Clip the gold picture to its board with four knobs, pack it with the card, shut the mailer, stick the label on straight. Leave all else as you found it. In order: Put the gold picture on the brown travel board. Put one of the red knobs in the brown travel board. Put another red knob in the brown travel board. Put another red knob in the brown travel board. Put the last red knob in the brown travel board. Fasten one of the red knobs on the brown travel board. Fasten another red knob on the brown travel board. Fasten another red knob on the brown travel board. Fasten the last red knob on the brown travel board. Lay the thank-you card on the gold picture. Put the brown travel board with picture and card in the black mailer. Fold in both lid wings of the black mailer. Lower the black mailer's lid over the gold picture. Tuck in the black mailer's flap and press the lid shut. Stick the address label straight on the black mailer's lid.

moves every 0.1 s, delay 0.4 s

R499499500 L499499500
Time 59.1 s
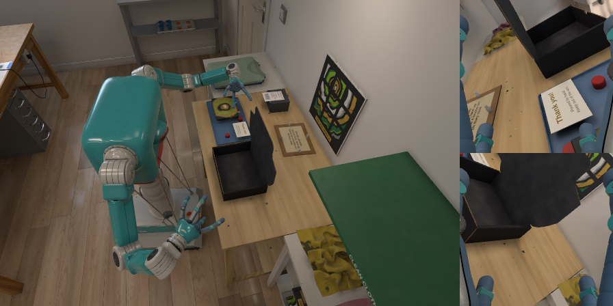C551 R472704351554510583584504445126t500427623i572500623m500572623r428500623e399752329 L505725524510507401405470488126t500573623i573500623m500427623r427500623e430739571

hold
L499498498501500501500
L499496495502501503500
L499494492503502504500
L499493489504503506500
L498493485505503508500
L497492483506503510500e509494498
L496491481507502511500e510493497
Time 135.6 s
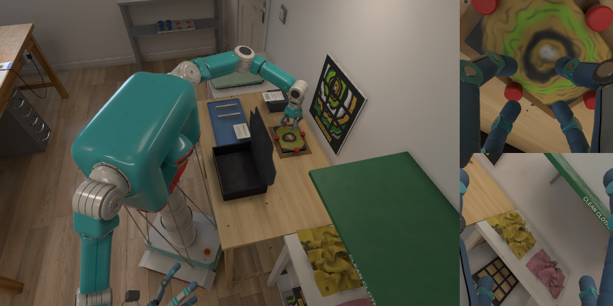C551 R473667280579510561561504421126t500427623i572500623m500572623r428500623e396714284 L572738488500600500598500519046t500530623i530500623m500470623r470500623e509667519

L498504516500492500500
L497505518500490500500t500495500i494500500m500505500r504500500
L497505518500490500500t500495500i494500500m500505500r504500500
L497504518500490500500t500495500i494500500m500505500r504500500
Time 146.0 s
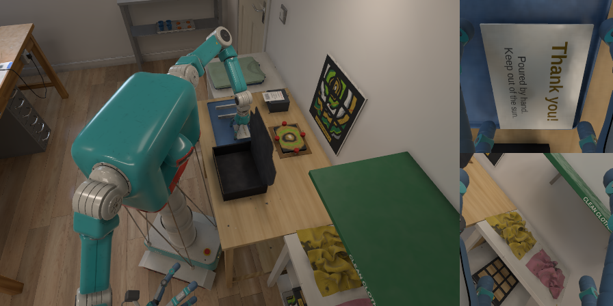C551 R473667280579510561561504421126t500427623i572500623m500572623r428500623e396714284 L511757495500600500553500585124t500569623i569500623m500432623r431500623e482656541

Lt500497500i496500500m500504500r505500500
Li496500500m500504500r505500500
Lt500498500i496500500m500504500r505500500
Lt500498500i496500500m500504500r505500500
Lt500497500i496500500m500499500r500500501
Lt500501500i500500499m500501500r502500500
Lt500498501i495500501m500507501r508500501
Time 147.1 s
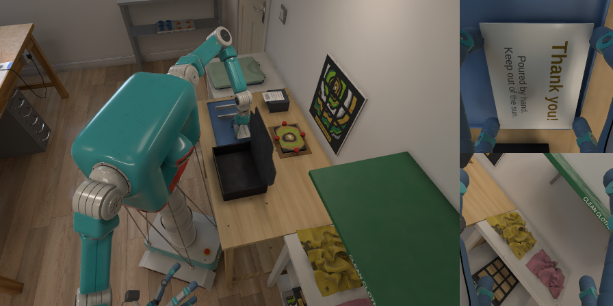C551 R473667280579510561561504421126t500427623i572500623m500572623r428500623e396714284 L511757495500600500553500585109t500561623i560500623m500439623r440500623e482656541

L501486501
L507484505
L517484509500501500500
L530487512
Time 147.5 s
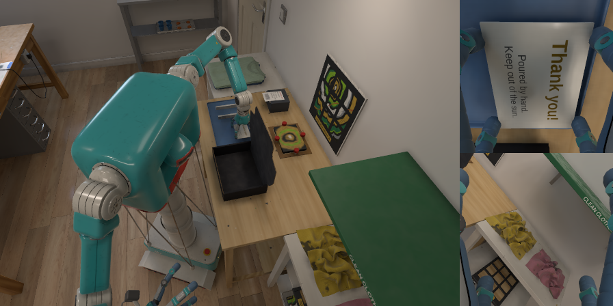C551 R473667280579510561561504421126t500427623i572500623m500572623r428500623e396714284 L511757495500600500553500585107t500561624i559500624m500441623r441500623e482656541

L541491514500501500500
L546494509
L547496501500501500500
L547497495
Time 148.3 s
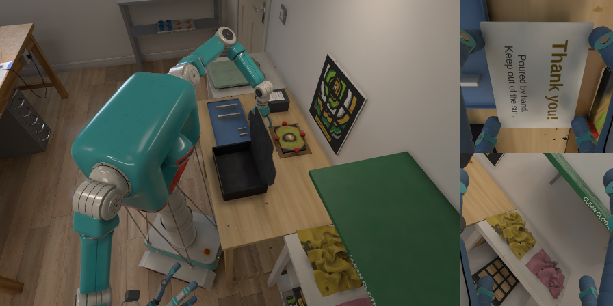C551 R473667280579510561561504421126t500427623i572500623m500572623r428500623e396714284 L537748500500600500554500584107t500561624i559500624m500441623r441500623e487655538

L542498478
L541498476
L537499477500500499500
L522498486
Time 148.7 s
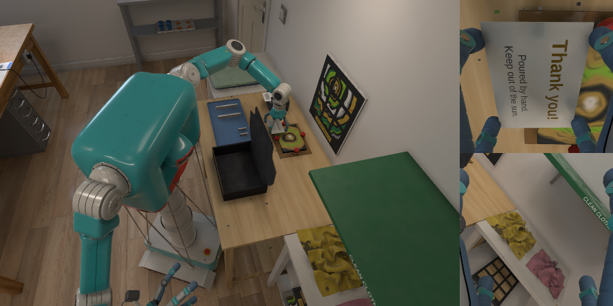C551 R473667280579510561561504421126t500427623i572500623m500572623r428500623e396714284 L560748493499600500555501584107t500561624i559500624m500441623r441500623e502668526

L507498495
hold
hold
L499508501
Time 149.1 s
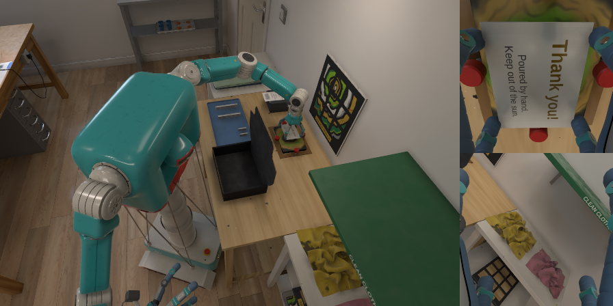C551 R473667280579510561561504421126t500427623i572500623m500572623r428500623e396714284 L574747484499600500555501583107t500561624i559500624m500441623r441500623e512672515

L499517500
L499516500
L500511500
L500508500
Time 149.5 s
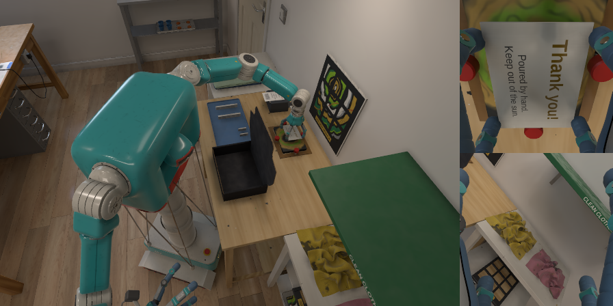C551 R473667280579510561561504421126t500427623i572500623m500572623r428500623e396714284 L575748483500600500555500583107t500561624i559500624m500441623r441500623e513673513

L499506500
L499503500
hold
hold
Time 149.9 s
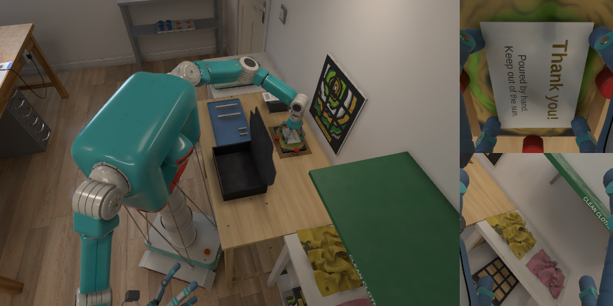C551 R473667280579510561561504421126t500427623i572500623m500572623r428500623e396714284 L575755483500600500555500583107t500561624i559500624m500441623r441500623e513676511

hold
hold
hold
L499498500
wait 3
Lt500499500i498500500m500503500r503500500
L499498500t500501500i500500501m500500501r500500501
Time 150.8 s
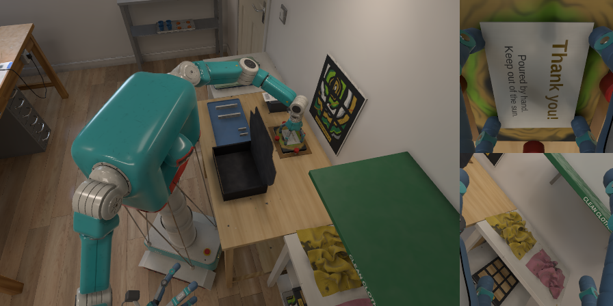C551 R473667280579510561561504421126t500427623i572500623m500572623r428500623e396714284 L575756483500600500555500583107t500561624i559500624m500441623r441500623e513677510

L499496500t500502500i502500500m500498500r498500500
L500494501t500503500i503500500m500497500r497500500
L500490500t500504500i504500500m500496500r497500500
L500484500t500505500i505500500m500494500r494500500
L500476500i505500500
L499469500r496500500
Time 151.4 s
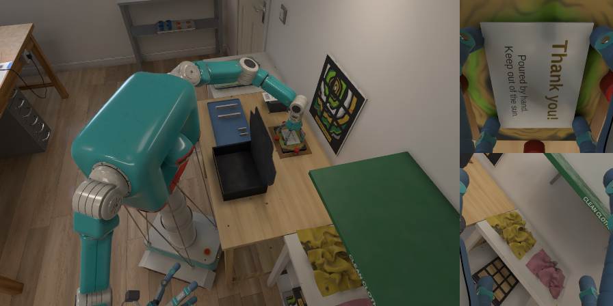C551 R473667280579510561561504421126t500427623i572500623m500572623r428500623e396714284 L575755483500600500555500583110t500562624i561500624m500439624r439500623e513677511

L499460501
L499456501
L499471500
L500490500
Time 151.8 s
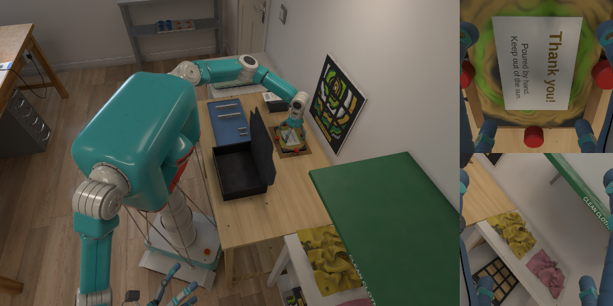C551 R473667280579510561561504421126t500427623i572500623m500572623r428500623e396714284 L575749483500600500555500583121t500567624i566500624m500433623r434500623e513673513

L500498500
Li500500499
L498499500t500496500i498500500m500503500r504500500
L490500499500500497500t500488500i490500500m500511500r511500500
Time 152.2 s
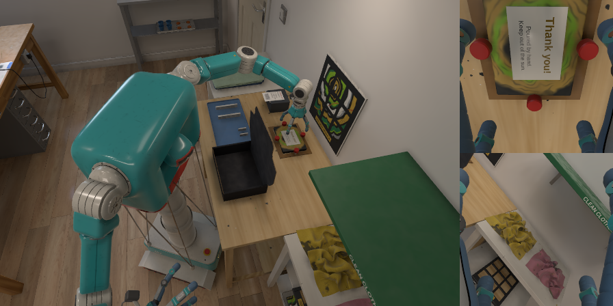C551 R473667280579510561561504421126t500427623i572500623m500572623r428500623e396714284 L575734483500600500555500583122t500568624i567500624m500432623r432500623e512666516

L482500499501500494500i489500500m500511500r511500500
L478499499501500493500t500492499i490500499m500510499r511500499
L477500498500500493500t500495499i490500499m500511499r511500499
L478501497500500494500t500496500i489500500m500511500r512500500
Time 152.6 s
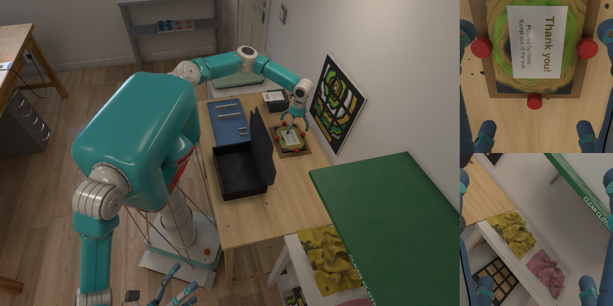C551 R473667280579510561561504421126t500427623i572500623m500572623r428500623e396714284 L575733483500600500555500583120t500567624i567500624m500433624r433500623e512666516

L478502497500500495500t500495500i488500500m500512500r513500500
L479503498500500495500t500493500i488500500m500513500r513500500
L479504498500500496500t500492500i488500500m500512500r512500500
L479505498500500496500t500492500i488500500m500512500r512500500
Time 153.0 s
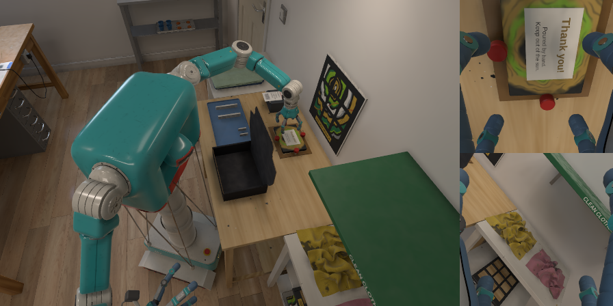C551 R473667280579510561561504421126t500427623i572500623m500572623r428500623e396714284 L566734482510600501555494583095t500555623i554500623m500446623r447500623e505663524

L482504498500500497500t500492500i488500500m500512500r511500500
L488502499500500498500t500489500i495500500m500505500r505500500
L496500500t500488500i495500500m500505500r504500500
Lt500491500i499500500m500501500r501500500
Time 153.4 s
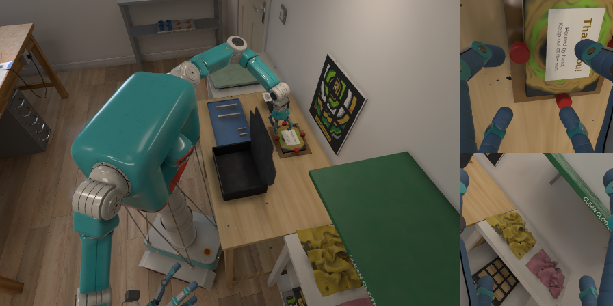C551 R473667280579510561561504421126t500427623i572500623m500572623r428500623e396714284 L557736481517598502554489583073t500547623i540500623m500461623r462500623e500661529

Lt500498499i492500498m500508498r507500498
L500499500t500496500i498500500m500501500r501500500
L505509500500500505500t500496499i496500499m500503499r503500499
L511523499499501512500t500499500i501500501m500498501r498500501
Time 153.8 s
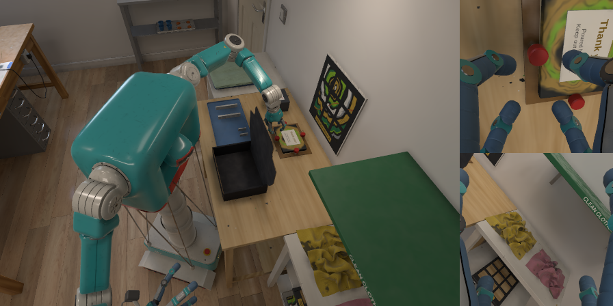C551 R473667280579510561561504421126t500427623i572500623m500572623r428500623e396714284 L552737481521598502554487583052t500535623i531500623m500470623r470500623e497660531

L513529498499501514500t500499500i498500500m500501500r501500500
L511526498499500512500i501500501m500498501r498500501
L506520499500500507500
L501514500500500503500t500499500
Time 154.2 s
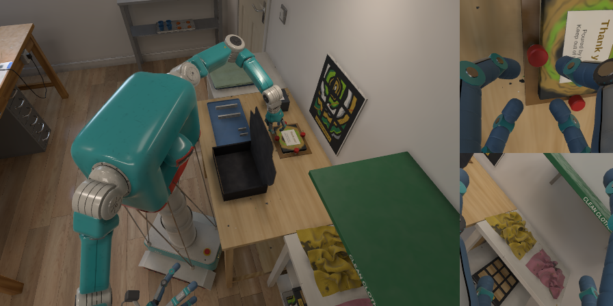C551 R472667280579510561561504421126t500427623i572500623m500572623r428500623e396714284 L553739481518598502554489583042t500529623i527500623m500474622r474500622e499662530

L500512501i501500500
L500511500
L499507500
L499502501
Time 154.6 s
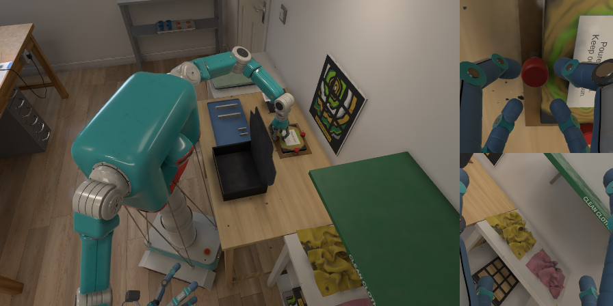C551 R473667280579510561561504421126t500427623i572500623m500572623r428500623e396714284 L557751480500600500556500583042t500528623i527500623m500473623r473500623e505671523

hold
hold
Lt500496500i495500500m500505500r505500500
hold
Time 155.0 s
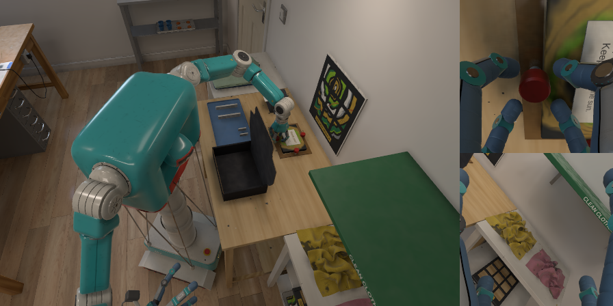C551 R473667280579510561561504421126t500427623i572500623m500572623r428500623e396714284 L557756480500600500556500583042t500528623i527500623m500472623r472500623e505674521

Lt500496500i495500500m500506500r505500500
Lt500496500i494500500m500506500r505500500
Lt500496500i494500500m500506500r505500500
Lt500496500i494500500m500506500r505500500
Lt500496500i494500500m500506500r505500500
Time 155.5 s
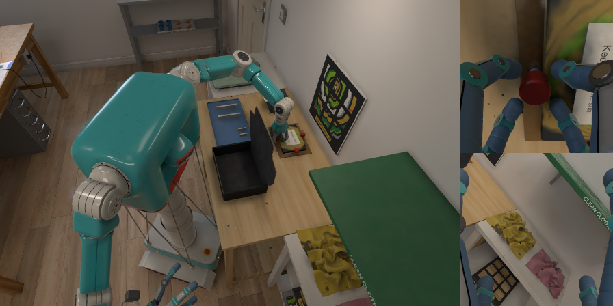C551 R473667280579510561561504421126t500427623i572500623m500572623r428500623e396714284 L557756480500600500556500583036t500525623i525500623m500475623r475500623e505674521

Lt500496500i499500499m500504499r505500499
Lt500496500m500501499r506500500
Lt500498499i493500497m500506497r504500498
Lt500484491i472500485m500526485r523500486
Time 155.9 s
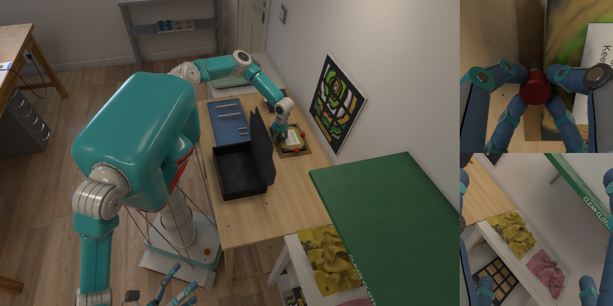C551 R473667280579510561561504421126t500427623i572500623m500572623r428500623e396714284 L557756480500600500556500583025t500520623i520500624m500481624r480500623e505674521

Lt500476483i461500472m500538472r534500473
Lt500476484
hold
Li464500473
hold
L500497500
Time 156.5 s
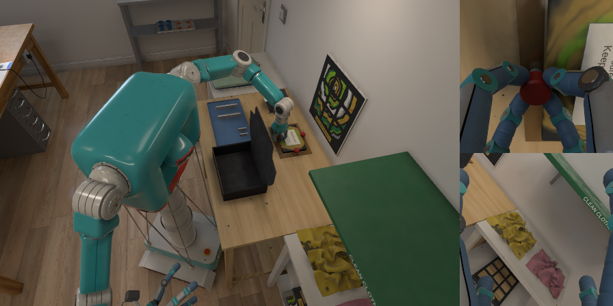C551 R473667280579510561561504421126t500427623i572500623m500572623r428500623e396714284 L557756480500600500556500583018t500516622i517500623m500484623r485500622e505674521

L500492500
L500486500
L499482500
L499479500t500475482i462500469m500538469r536500470
L500476501t500472479i459500464m500541464r539500465
L500473502500499499500t500469475i457500458m500543458r541500459
L499470503i456500458r542500458
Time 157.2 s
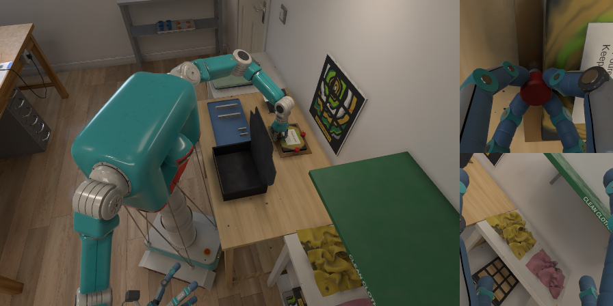C551 R473667280579510561561504421126t500427623i572500623m500572623r428500623e396714284 L557754480500600500556500583018t500516622i517500623m500484623r485500623e505673522

L499466505500499499500
L500463505500498499500i457500459
L500461505500497500500e498476505
L500460506501498500500e498477504
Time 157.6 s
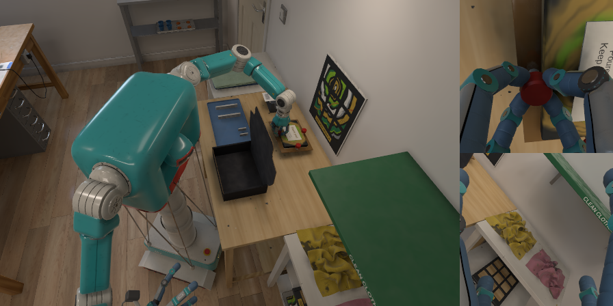C551 R473667280579510561561504421126t500427623i572500623m500572623r428500623e396714284 L557744480499600500555501583018t500516622i516500623m500485623r485500622e505668524

L500464505501498499500
L499479502500499499500
L499493501
hold
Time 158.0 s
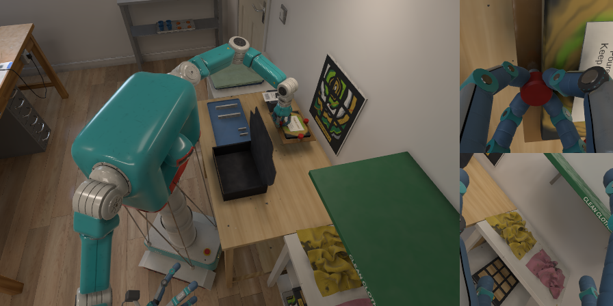C551 R473667280579510561561504421126t500427623i572500623m500572623r428500623e396715284 L557729482499600499553501585018t500516622i516500622m500485623r485500622e503659527

hold
hold
hold
hold
